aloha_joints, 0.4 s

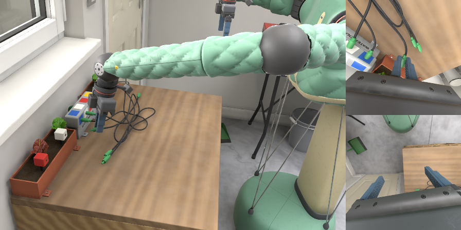R joints 91 41 -75 138 -78 100 -82, 483 -79 302, 0 0 -100, 0 100 0, 110. L joints 103 44 -120 82 93 -64 60, 936 384 100, 16 7 -98, -39 92 0, 12. Torso joints 633. Camera 777 1308 710, -7 -86 -51, -100 4 8
[1.792, 0.769, -2.103, 1.427, 1.623, -1.125, 1.048, 0.11, 1.593, 0.716, -1.310, 2.402, -1.361, 1.744, -1.435, 1.00, 0.633]

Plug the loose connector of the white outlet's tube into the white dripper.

[1.758, 0.814, -2.042, 1.340, 1.706, -1.111, 0.384, 0.00, 1.593, 0.717, -1.310, 2.402, -1.362, 1.744, -1.437, 1.00, 0.633]
